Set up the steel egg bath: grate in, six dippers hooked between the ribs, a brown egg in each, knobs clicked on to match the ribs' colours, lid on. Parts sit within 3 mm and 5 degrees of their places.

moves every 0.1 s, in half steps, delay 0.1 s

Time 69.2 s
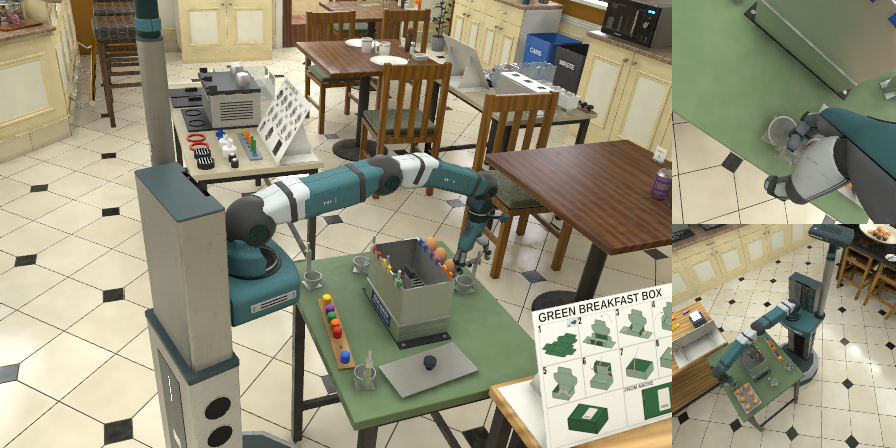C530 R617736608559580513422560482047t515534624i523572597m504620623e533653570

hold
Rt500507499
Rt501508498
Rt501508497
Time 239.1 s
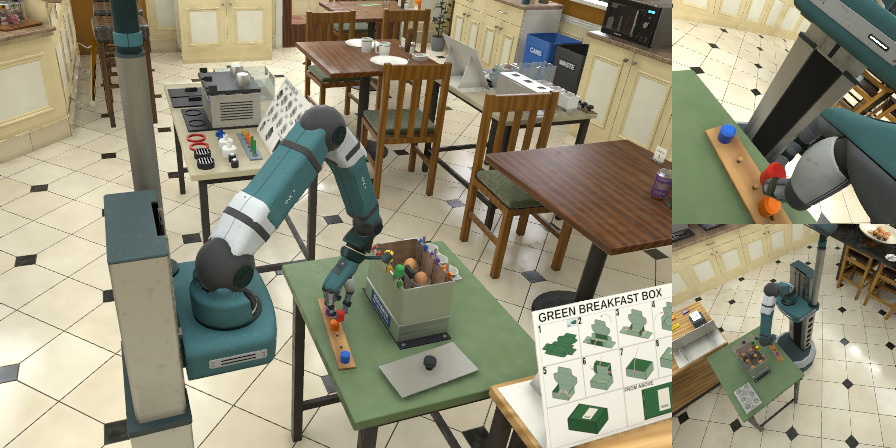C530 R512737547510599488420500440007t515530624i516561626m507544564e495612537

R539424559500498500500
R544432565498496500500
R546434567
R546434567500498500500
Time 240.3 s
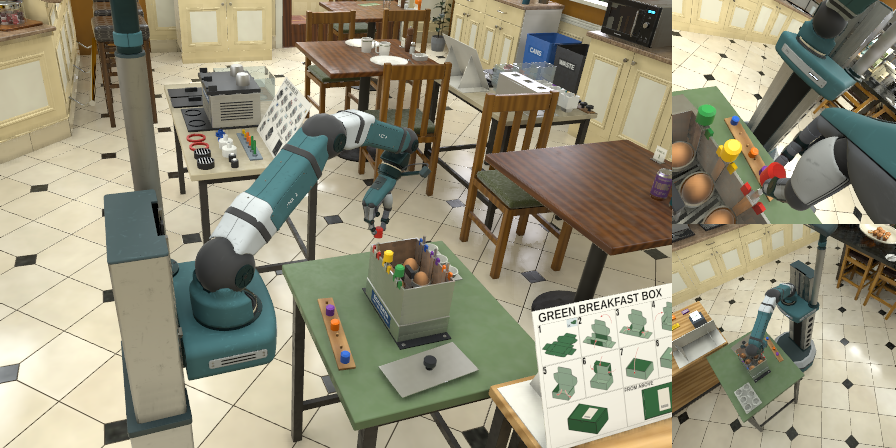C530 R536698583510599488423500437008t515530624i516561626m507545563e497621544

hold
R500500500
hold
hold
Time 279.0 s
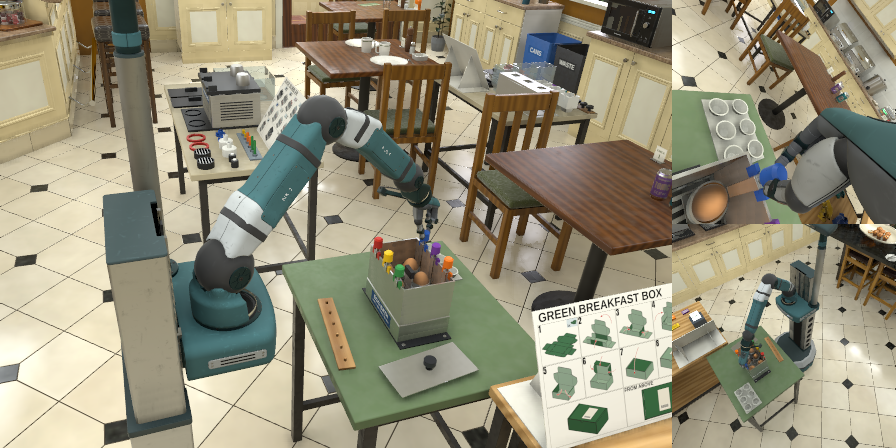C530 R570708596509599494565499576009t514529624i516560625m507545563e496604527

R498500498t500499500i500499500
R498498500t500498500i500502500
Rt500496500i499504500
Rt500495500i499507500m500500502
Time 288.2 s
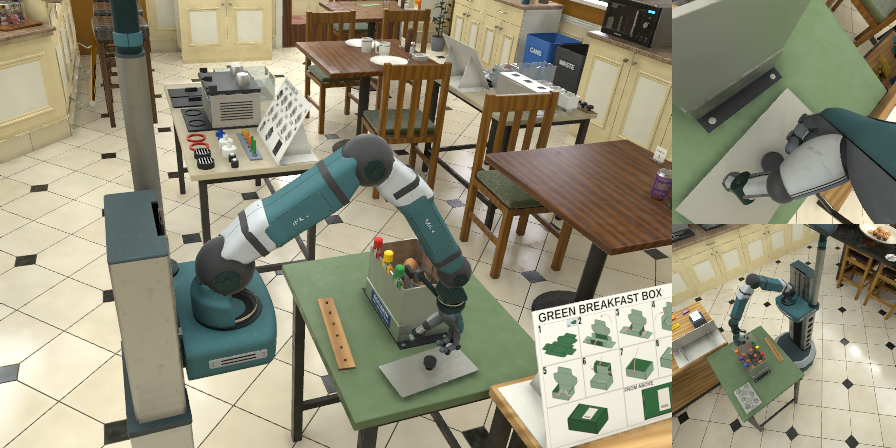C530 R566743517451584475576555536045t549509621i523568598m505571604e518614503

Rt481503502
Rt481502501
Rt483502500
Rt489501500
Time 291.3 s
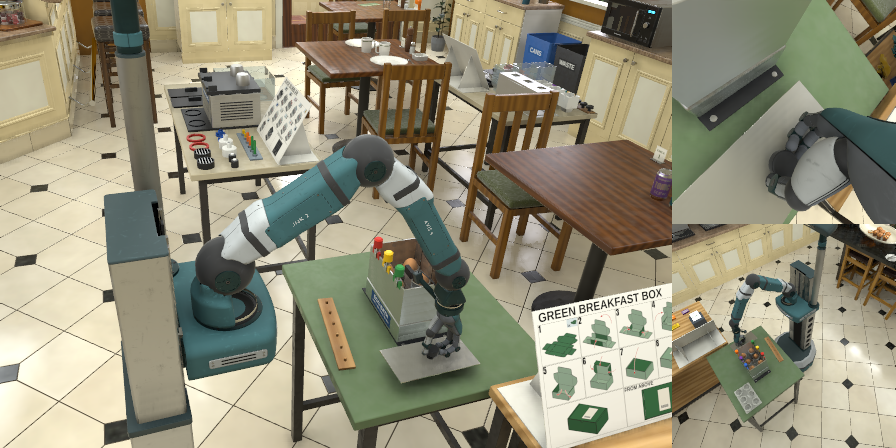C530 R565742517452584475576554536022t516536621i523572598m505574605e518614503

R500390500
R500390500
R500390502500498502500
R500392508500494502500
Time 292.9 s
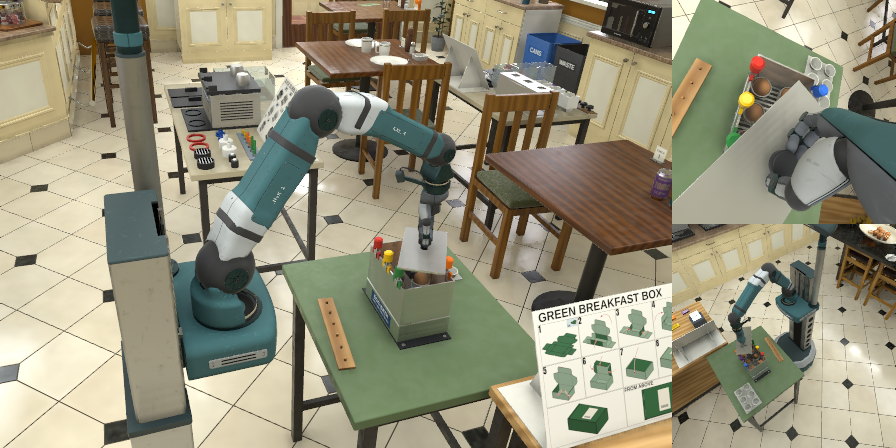C530 R561688554500583444511556582022t516536621i523572598m505574605e492595513

R486492578498442496500
R486498572498446496500
R491514550498462498500
R495528526500480500500
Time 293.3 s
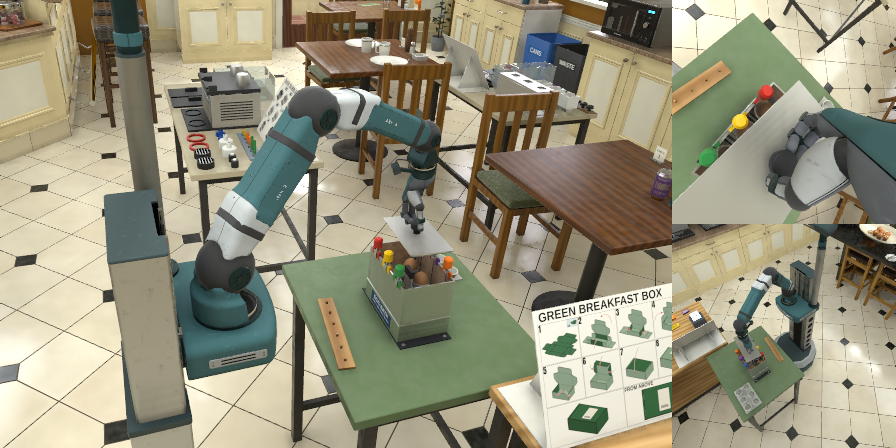C530 R559688569525582448479557579022t516536621i523572598m505574605e492598521

R498522508500494500500
hold
hold
hold
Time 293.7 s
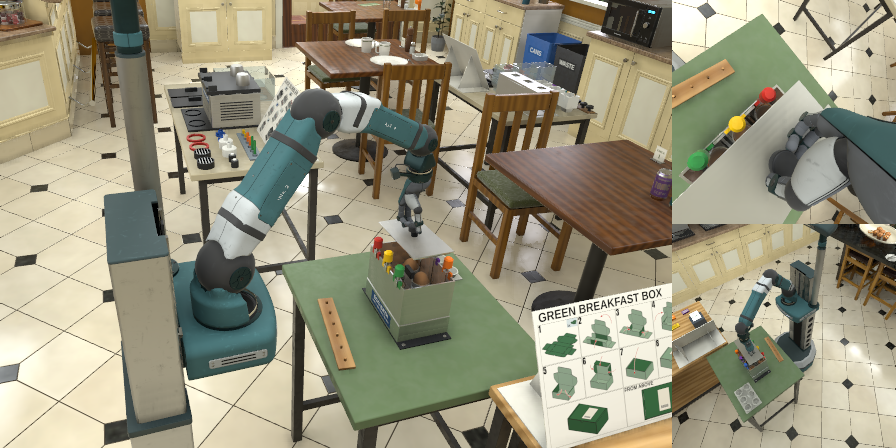C530 R559692571527581449475558578022t516536621i523572598m505574605e493600523

R502512502502498498500
R502526504502496498500
R500536504
R500538502
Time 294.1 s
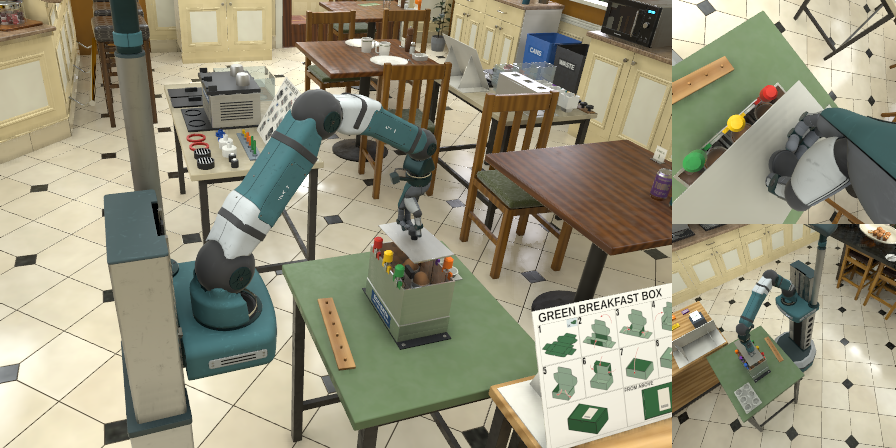C530 R559695572529581449474557578022t516536621i523572598m505574605e493600524

R500538500
R498538500
R498538500
R500538500
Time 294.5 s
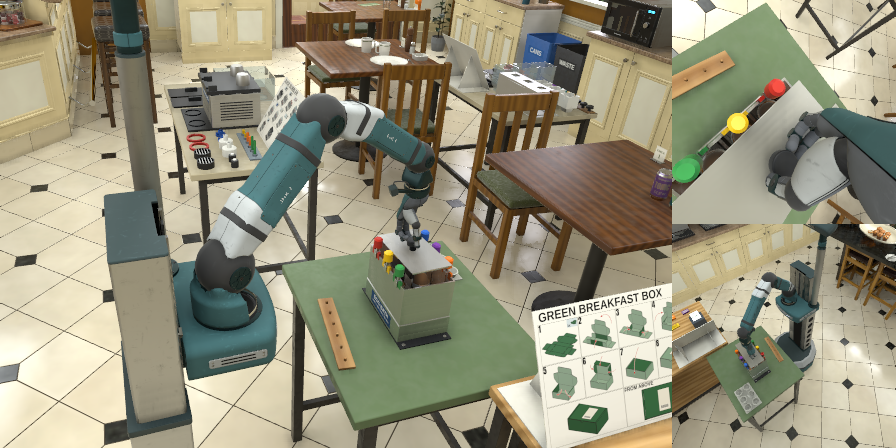C530 R559704572529581449474557578022t516536621i523572598m505574605e495603525

R500532500
R500524500
R500518498
R502516496
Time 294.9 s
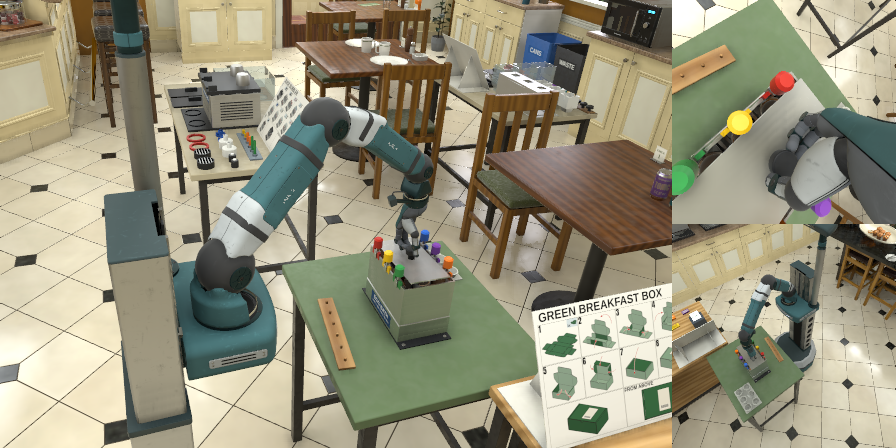C530 R559710572529581450474557578021t517536621i523571598m505573604e497605527

R502510498
hold
hold
Rt500498499i500499500m500499500
Rt501485501
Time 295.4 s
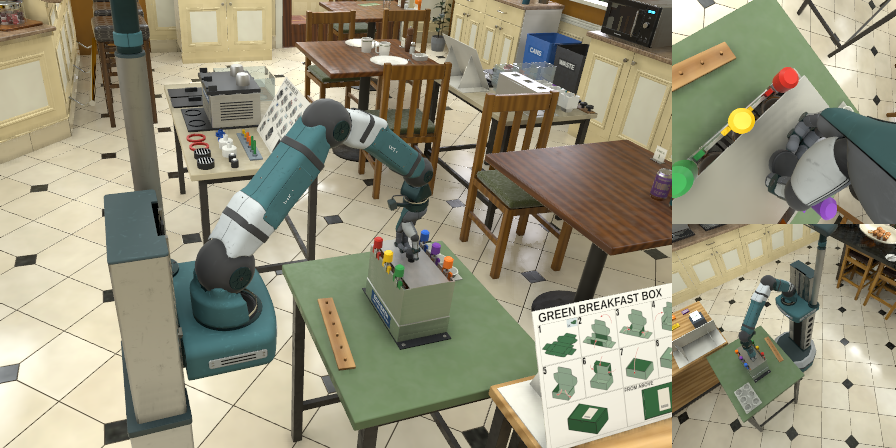C530 R559712572529581450474557578021t517536621i523570597m505573603e498606528

Rt503483501
R500500498t502482501
Rt499494500
Rt498502500i500501500
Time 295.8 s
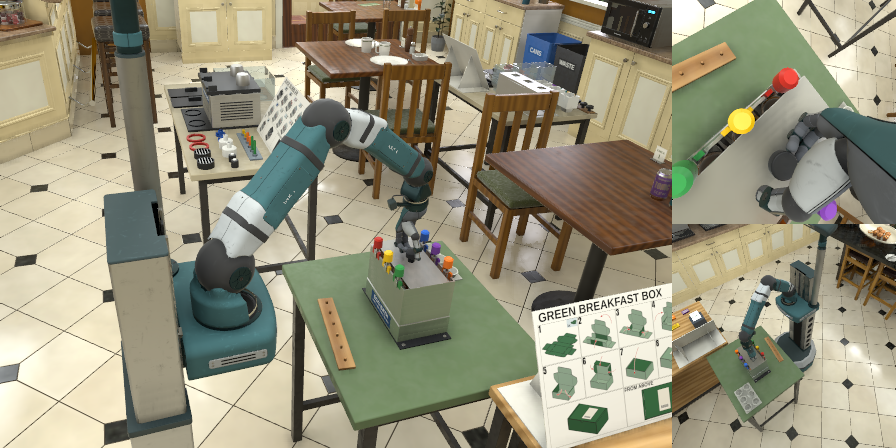C530 R559712572529581450474557578036t519520622i523569597m505572603e498606528

Rt498506500
hold
hold
R498500504500498500500
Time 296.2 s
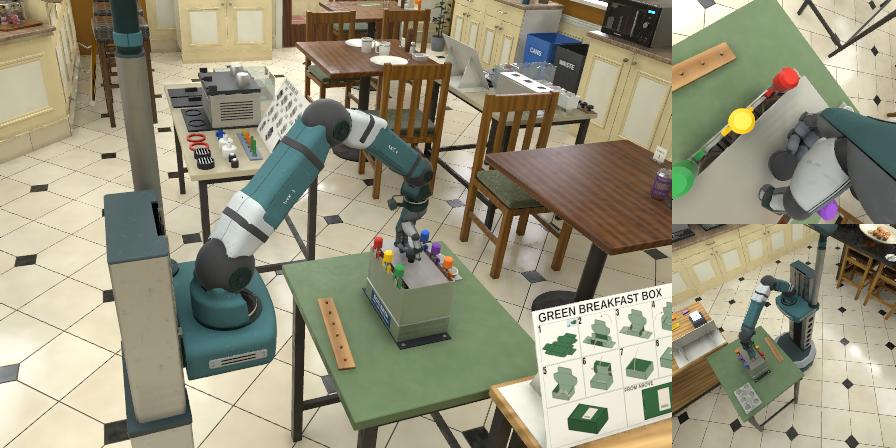C530 R559712572529581450474557578034t517522622i523570597m505572603e498606528

R496498508
R498484506t499498501m500501500
R498468502t499496501
R492450494t499495501
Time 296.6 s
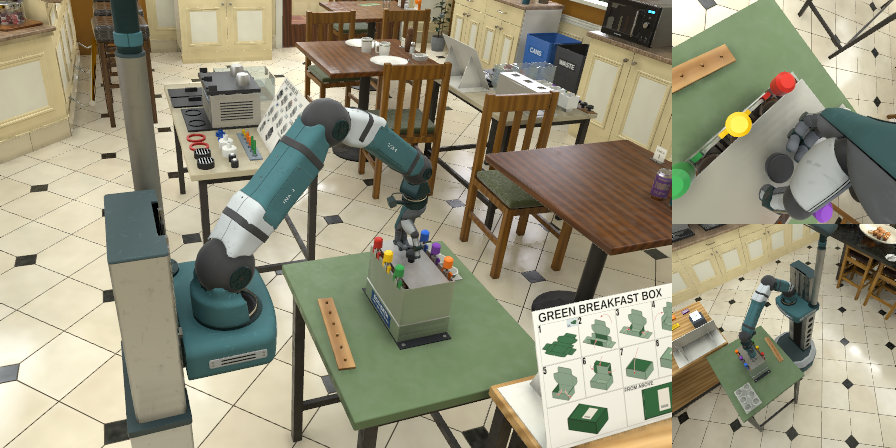C530 R559711573529581450473557577034t516522623i523570597m505572603e497606528

R480442484t499496501
R457446467t499497501
R435456450500498500500
R425462440
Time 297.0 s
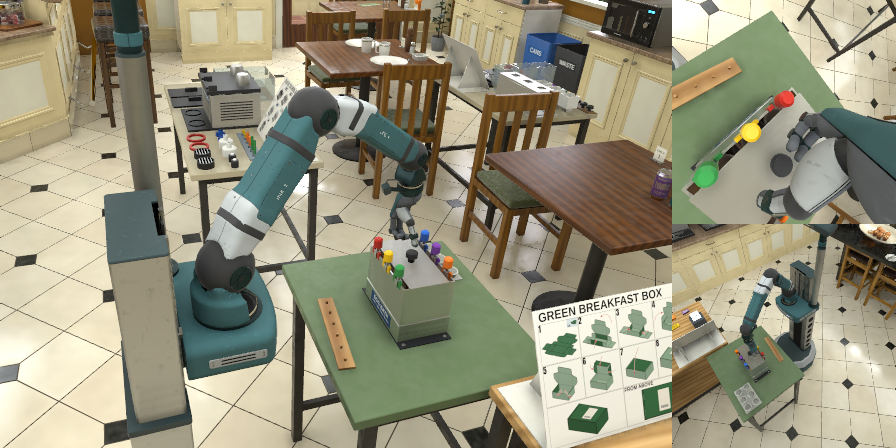C530 R553699568530581450473557578040t515517624i523570597m505573603e491599523

R421462438
R425464442498500502500
R429466446
R443474455
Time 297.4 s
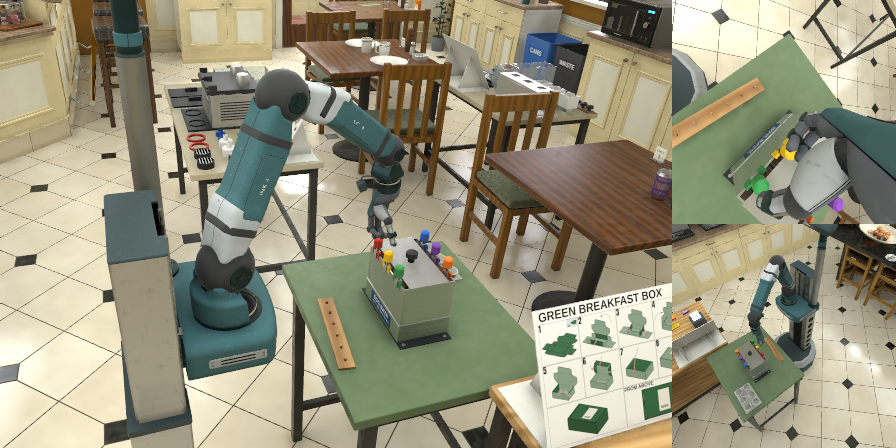C530 R537691556531581451473557577040t515516624i523570597m505573603e477588511

R459482467
R480492484
hold
R500500500500498500500
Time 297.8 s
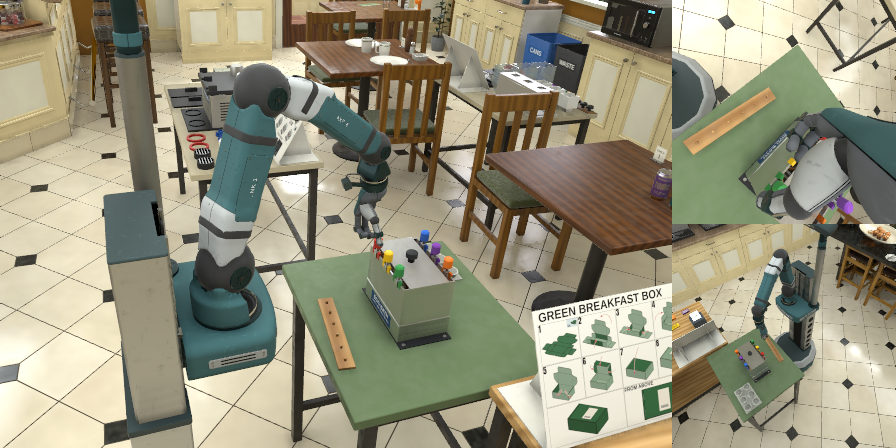C530 R530688550530581450472557577040t515516624i523570597m505573603e469584504

R500500500500498500500
hold
hold
hold
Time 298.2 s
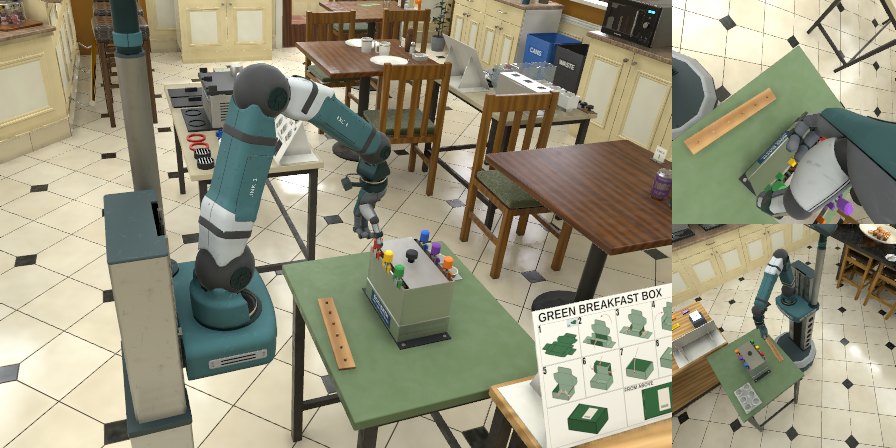C530 R530688550531581451472557577040t515516624i523570597m505573603e469584503

hold
hold
hold
hold
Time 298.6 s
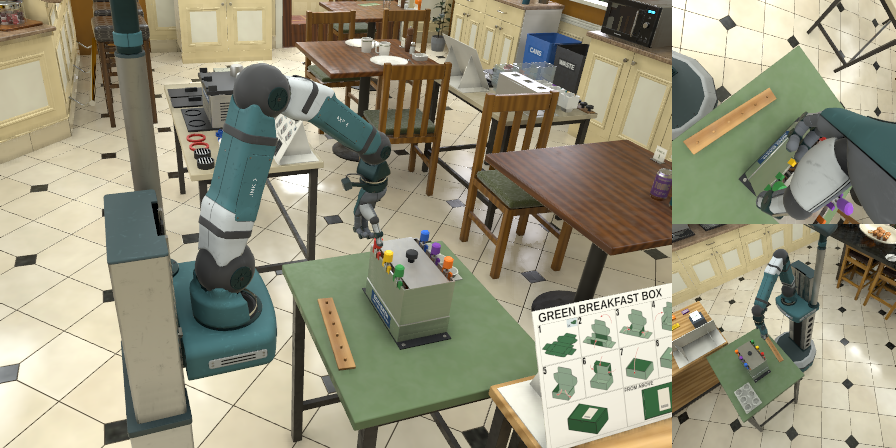C530 R530688550531581451472557577040t515516624i523570597m505573603e469584504

hold
hold
hold
hold
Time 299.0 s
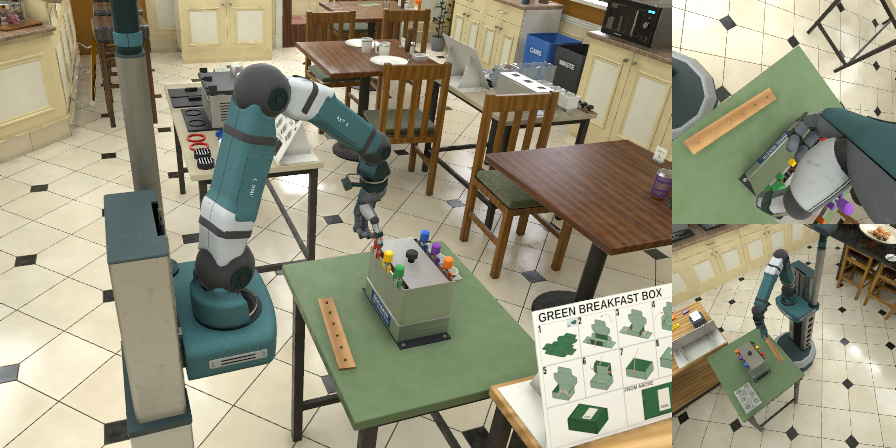C530 R530688550531581451472557577040t515516624i523570597m505573603e469584504

done
